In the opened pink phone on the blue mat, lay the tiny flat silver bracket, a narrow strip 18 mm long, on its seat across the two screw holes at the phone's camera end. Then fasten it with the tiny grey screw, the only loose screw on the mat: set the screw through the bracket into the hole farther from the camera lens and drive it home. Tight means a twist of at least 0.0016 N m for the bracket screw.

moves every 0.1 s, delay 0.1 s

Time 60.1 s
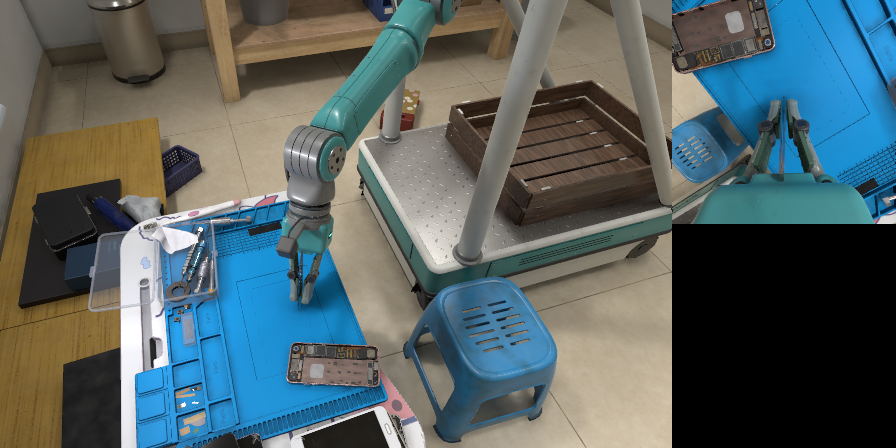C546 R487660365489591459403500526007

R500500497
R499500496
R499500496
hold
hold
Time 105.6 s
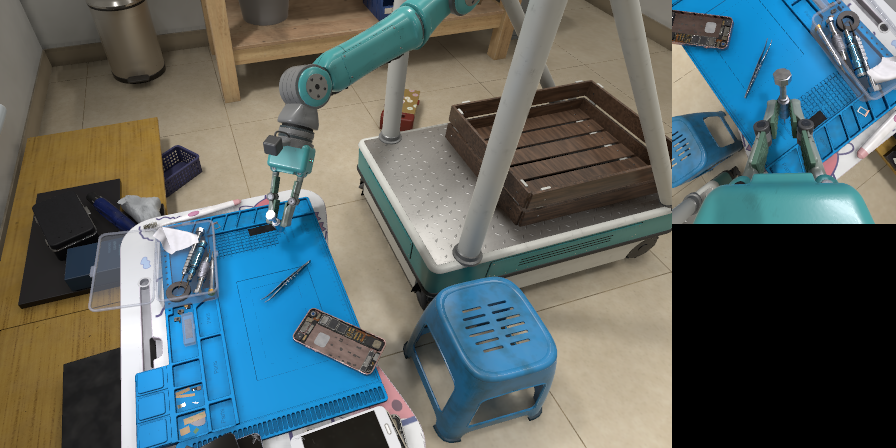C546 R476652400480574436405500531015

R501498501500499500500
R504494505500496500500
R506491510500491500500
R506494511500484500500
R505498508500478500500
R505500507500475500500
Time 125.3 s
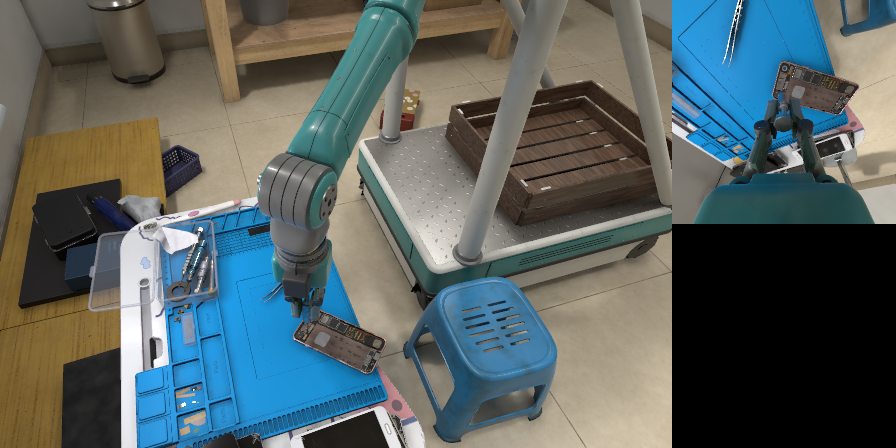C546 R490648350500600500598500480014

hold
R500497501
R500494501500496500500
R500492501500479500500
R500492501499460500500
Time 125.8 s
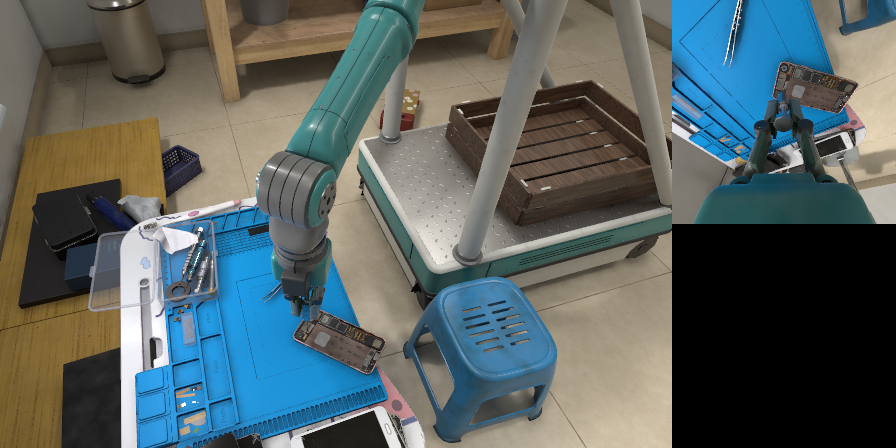C546 R490647350500600501599500485014

R500495501500450500500
R501498501500449500500
R500498500500449500500
R500498501500449500500
R500497500500450500500
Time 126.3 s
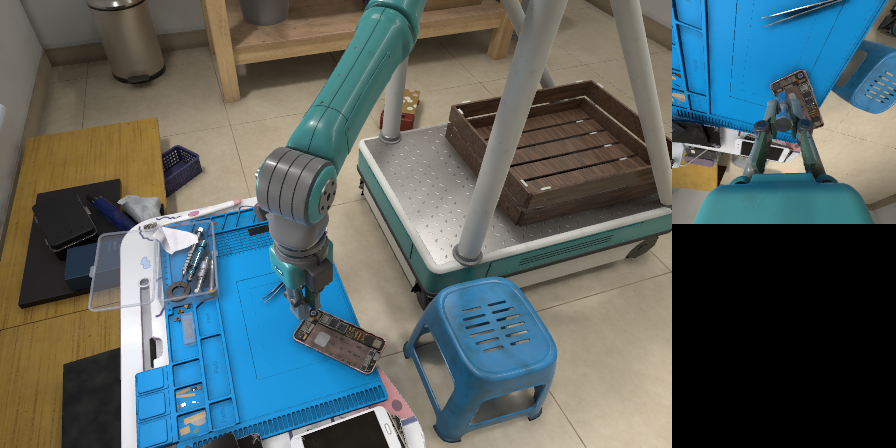C546 R490646350500600500571500570014

R501498501500450500500
R501499500500449500500
R500499500500452500500
R500498500500470500500
hold
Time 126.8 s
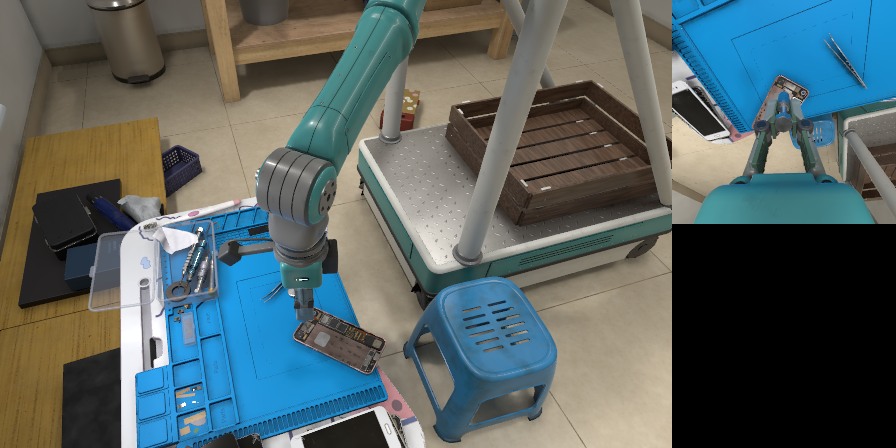C546 R490646350500600500490500599014

hold
R501498501500500500500
R501498501500496500500
R500498501500479500500
R500498501500460500500
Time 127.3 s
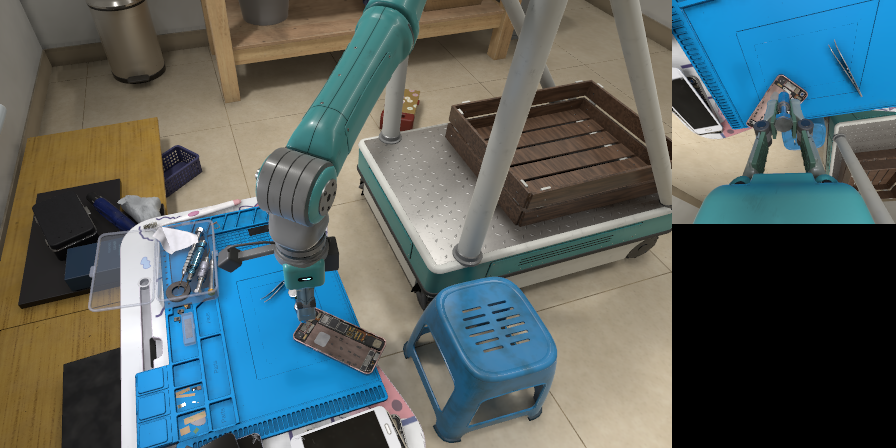C546 R490646350500600500480500598014

R501498501500451500500
R501498500500449500500
R501498500500449500500
R501498501500450500500
R501498501500450500500
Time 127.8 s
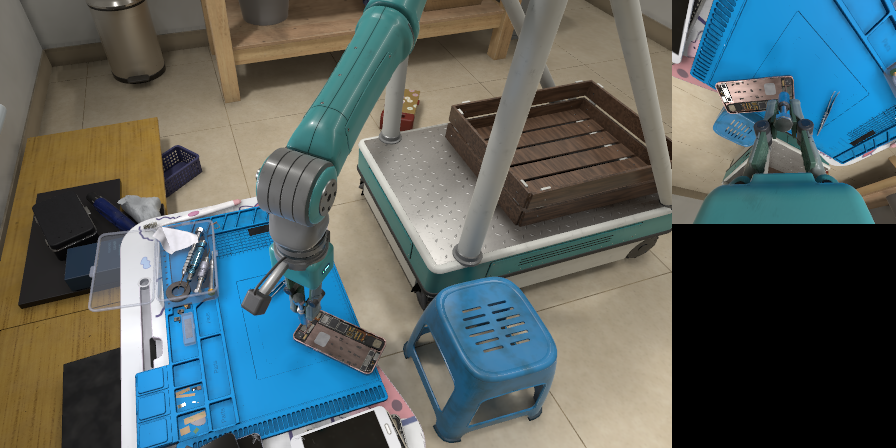C546 R490646349500600500410500543014

R501499501500449500500
R501498501500449500500
R501498501500453500500
R501498501500470500500
hold
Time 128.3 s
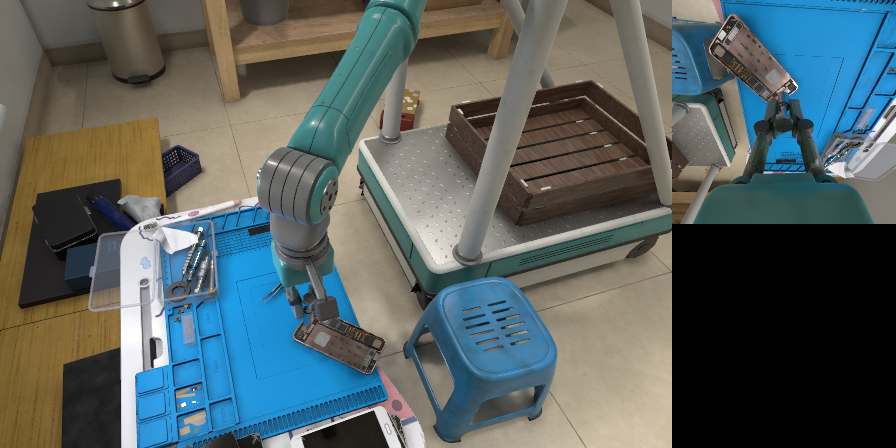C546 R490646349500600500410500457014

hold
hold
R500499501500479500500
R500499501500457500500
R501498501500450500500
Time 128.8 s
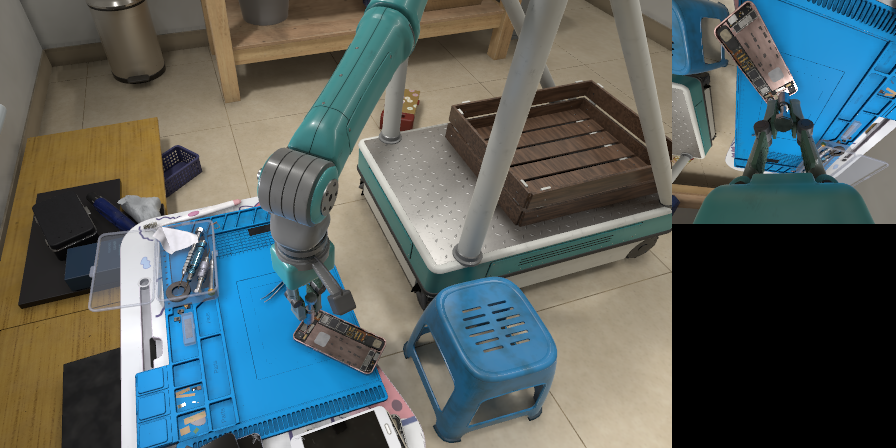C546 R490646350500600500424500435014

R501498501500449500500
R501498501500449500500
R500498502500449500500
R500498502500449500500
R500498501500450500500
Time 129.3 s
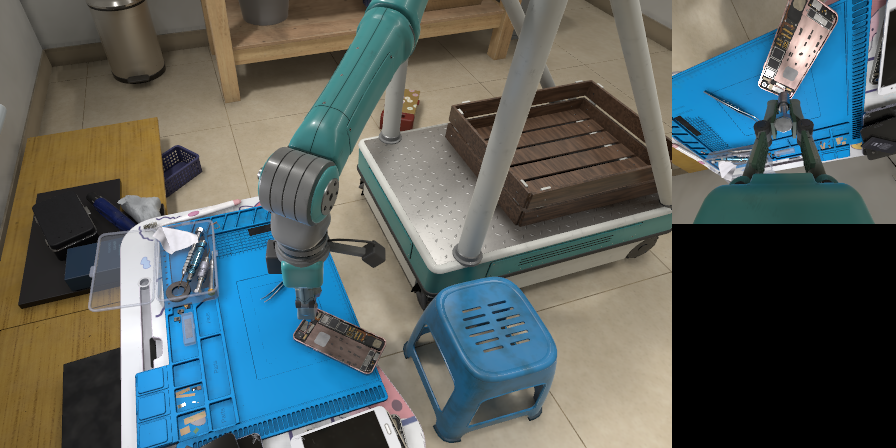C546 R490646350500600500509500400014

R500498501500450500500
R500498501500453500500
R500498501500470500500
hold
hold
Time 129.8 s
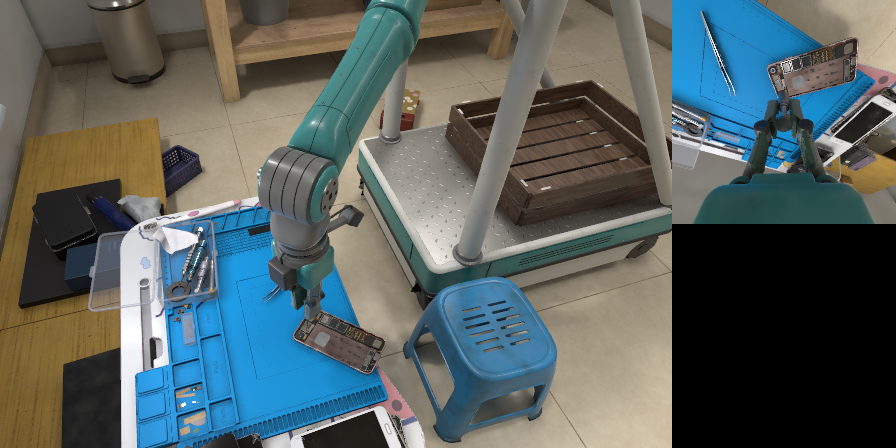C546 R490646350500600500573501432014

hold
R501501501
R502503501500499500500
R501503502
R501502502
R500501501
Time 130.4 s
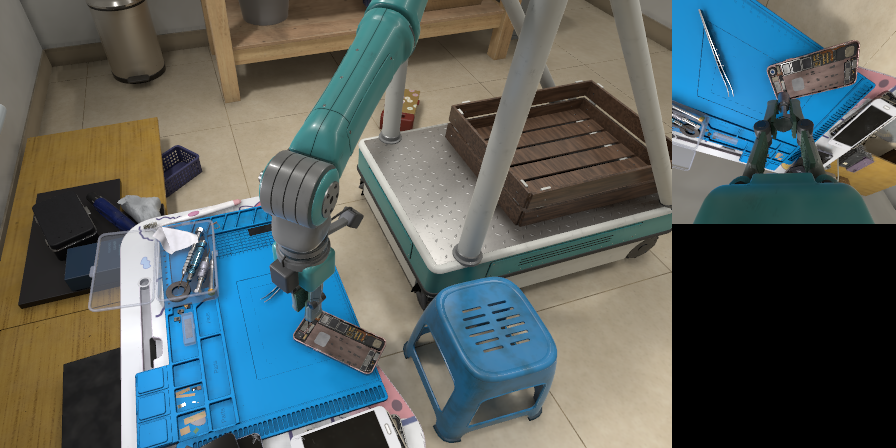C546 R490647350500600501574501433014

hold
R501500501
R501500501
hold
hold
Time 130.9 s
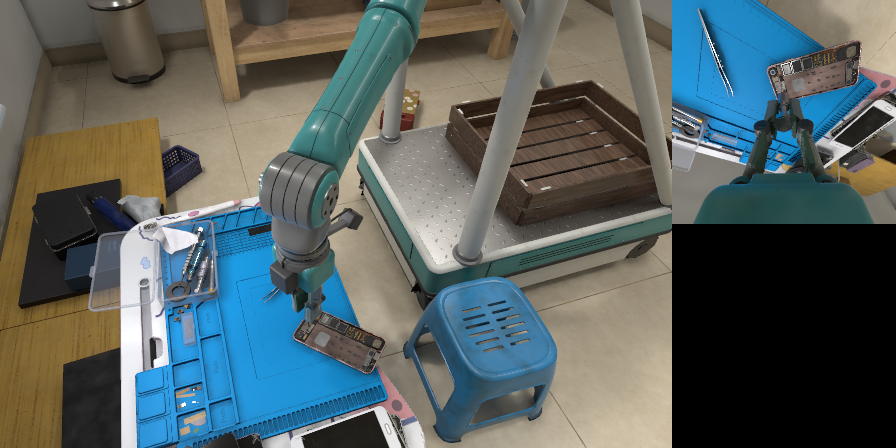C546 R490648350499600501574501433014

R501500501499523500500
R501500501499546500500
R501500501499554500500
R501500501500555500500
R501500500500555500500
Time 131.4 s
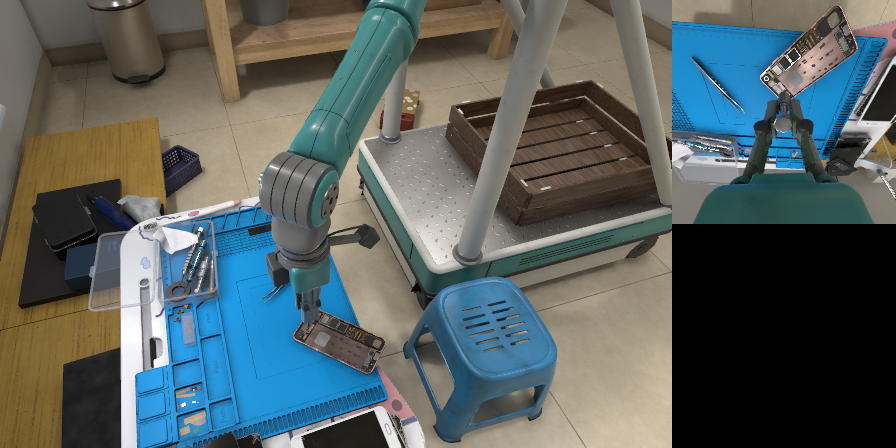C546 R490648350500600500530500405014

R501500500500555500500
R501500500499555500500
R501500501499555500500
R501500501499556500500
R501500501500556500500
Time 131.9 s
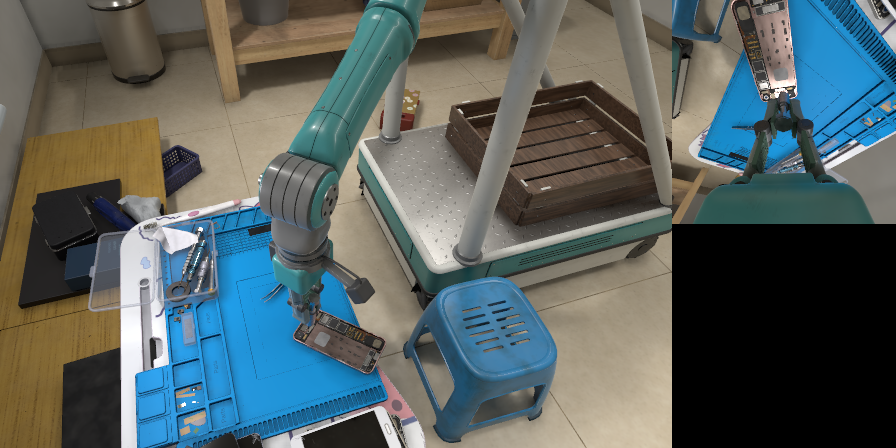C546 R490648350500600500434500425014

R501500501500555500500
R501500501500555500500
R501500501499555500500
R500500501499555500500
R500500501500555500500
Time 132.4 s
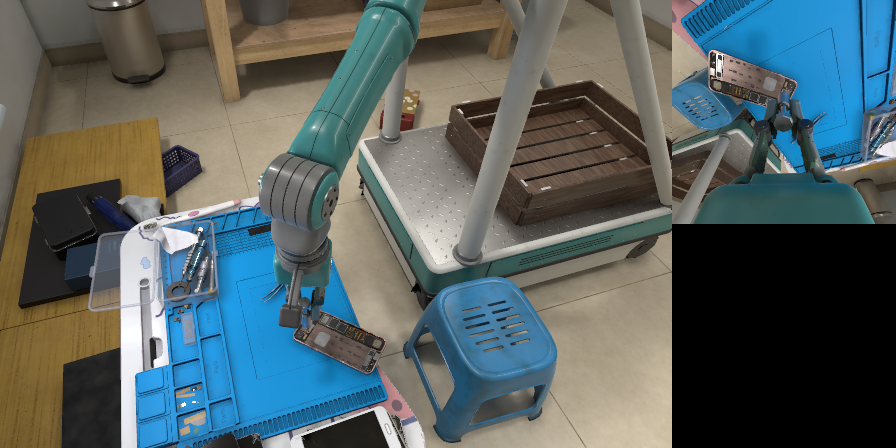C546 R490648350499600501400499508014

R500500501500555499500
R501500501499555500500
R501500502499556500500
R501500502499556500500
R501500502500555500500
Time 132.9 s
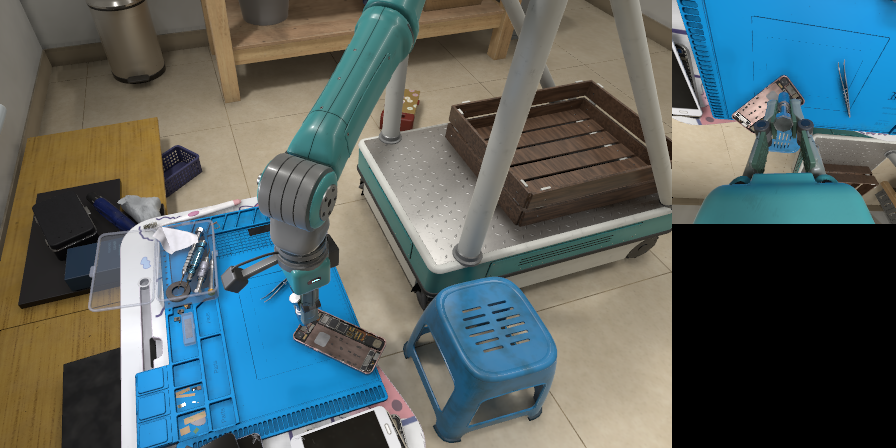C546 R490648350500600500465500594014

R501500502500555500500
R501500502500555500500
R501500502499555500500
R501500501500555500500
R502500501500555500500
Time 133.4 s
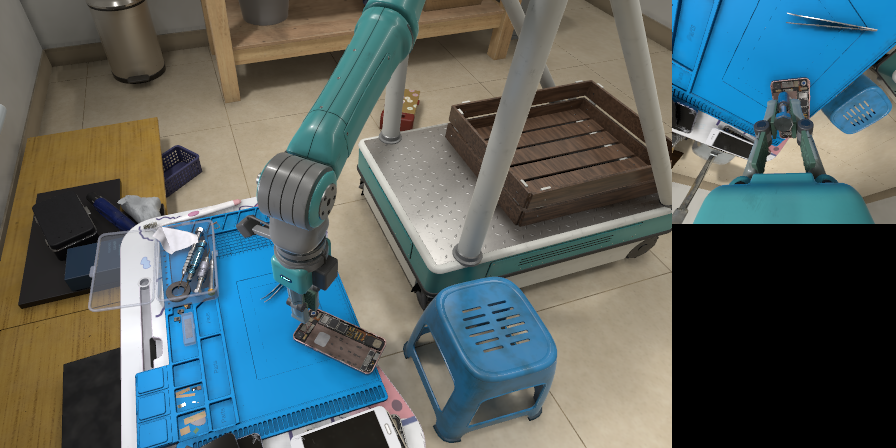C546 R490648350500600500562500579014

R502500501499555500500
R501499502499555500500
R501498501500551500500
R501498501500532500500
hold
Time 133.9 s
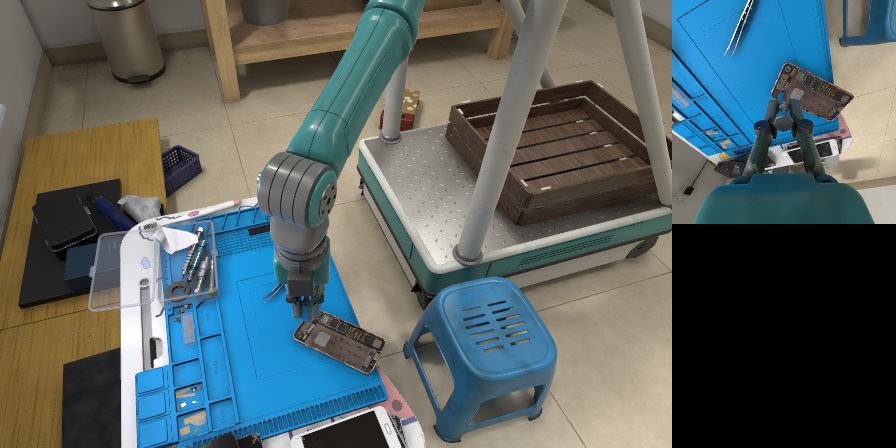C546 R490648350500600500600500498014

R500499501500502500500
hold
hold
R501496501
R501494501500496501500
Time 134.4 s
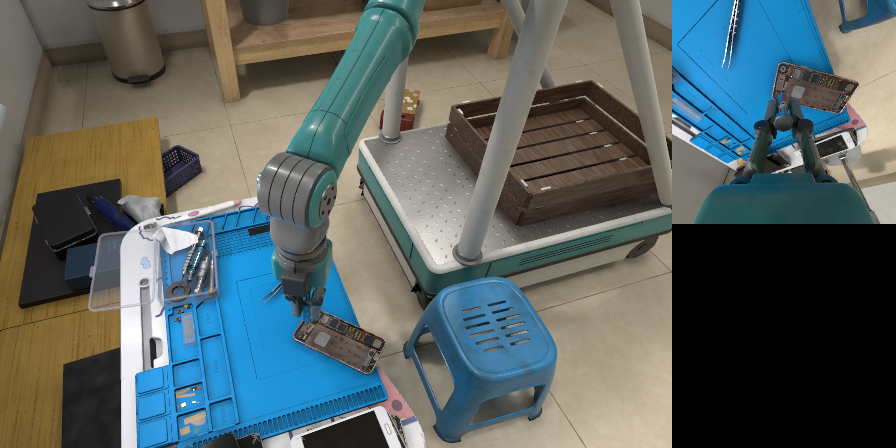C546 R490648350500600500598500479014

R501495501500477501500
R501497501500457500500
R501498501500447500500
R501497501500446500500
R502498501500446500500
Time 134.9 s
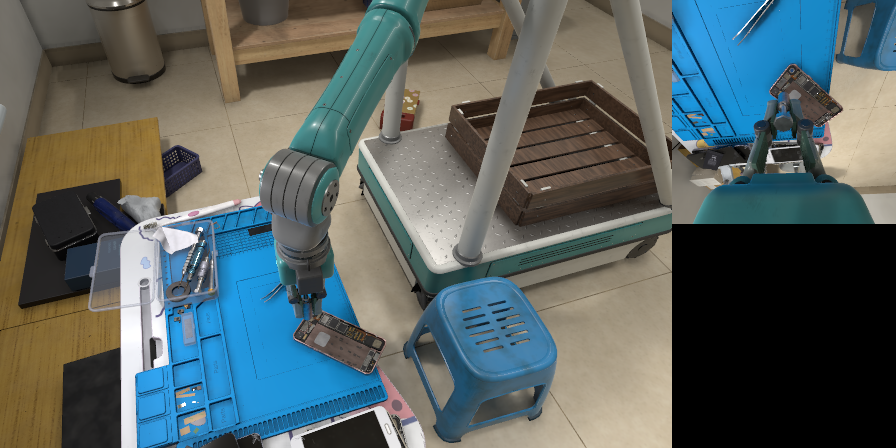C546 R490647350500600500595500532014

R502498500500445500500
R501498500500445500500
R501497501500446500500
R502497501500446500500
R502498501500445500500
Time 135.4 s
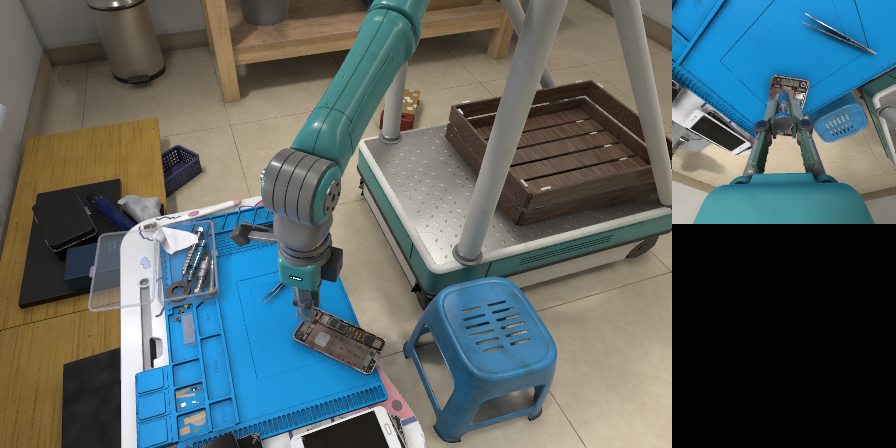C546 R491647350500600500521500598014

R503498501500445501500
R503498502499446502500
R503498503498446503500
R503498503497445503500
R502499504497445502500
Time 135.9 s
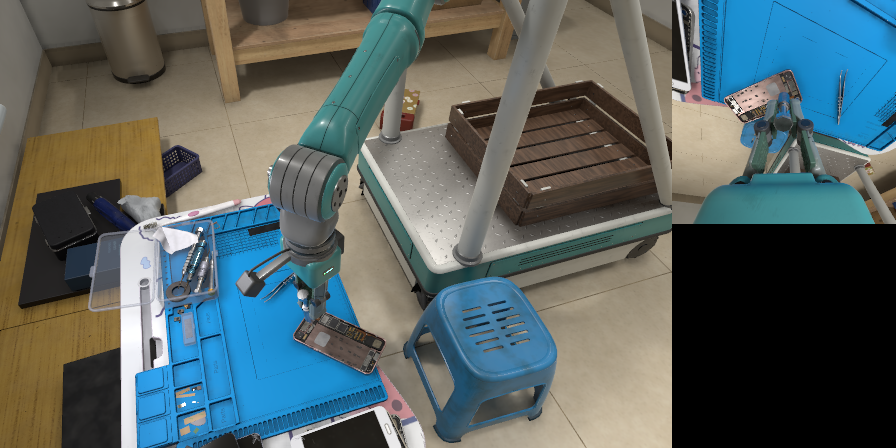C546 R492646351498600498427500569014

R501498504497446501500
R500498503497446500500
R499498502497445500500
R499499502497445499500
R499498502497449498500
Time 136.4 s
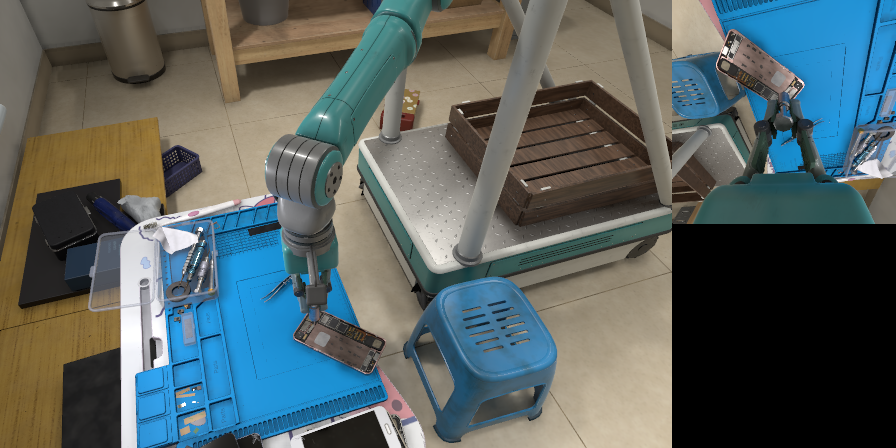C546 R492646352502600491404500473014

R499498501498468499500
R500498501
hold
R500498501500500500500
hold
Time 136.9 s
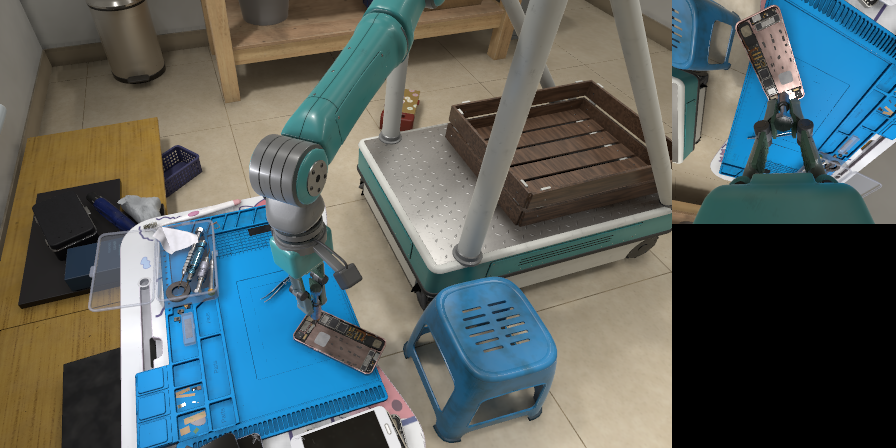C546 R492646352508599491428500431014

hold
R500501503499500499500
R498504504498499498500
R498504503
R499501502499500500500
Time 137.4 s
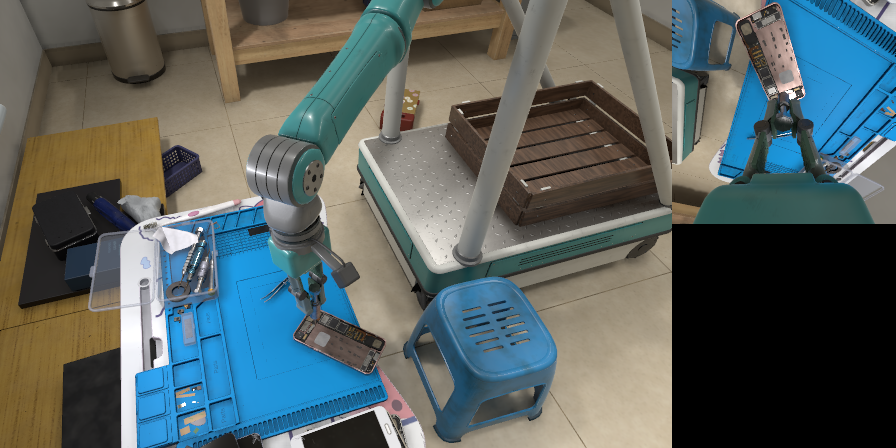C546 R492647353510599491428500431014

R500500501
R500500501
hold
hold
R500498501
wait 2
